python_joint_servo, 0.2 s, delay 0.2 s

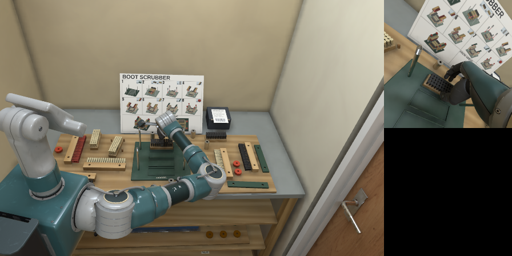R joints 69 44 -70 92 -124 63 -147, 644 -132 73, 0 1 -100, 96 27 0, 36, tips 15 21 125, 24 72 126, 6 72 126, -10 40 63, -22 40 57. Torso joints 684. Base. Camera -327 -400 996, 76 10 -64, 19 -98 7
arm.servo_j([1.197, 0.760, -1.223, 1.604, -2.171, 1.094, -2.559])
arm.gripper.move(0.036)
arm.move_thumb(0.015, 0.021, 0.125)
arm.move_index(0.024, 0.072, 0.126)
arm.move_middle(0.006, 0.072, 0.126)
arm.move_ring(-0.010, 0.040, 0.063)
arm.move_little(-0.022, 0.040, 0.057)
torso.move(0.684)
base.move(0.000, 0.000, 0.000)

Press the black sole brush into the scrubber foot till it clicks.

arm.servo_j([1.214, 0.760, -1.220, 1.613, -2.170, 1.121, -2.548])
arm.gripper.move(0.020)
arm.move_thumb(0.016, 0.034, 0.122)
arm.move_index(0.023, 0.063, 0.124)
arm.move_middle(0.006, 0.065, 0.123)
arm.move_ring(-0.010, 0.040, 0.064)
arm.move_little(-0.021, 0.039, 0.059)
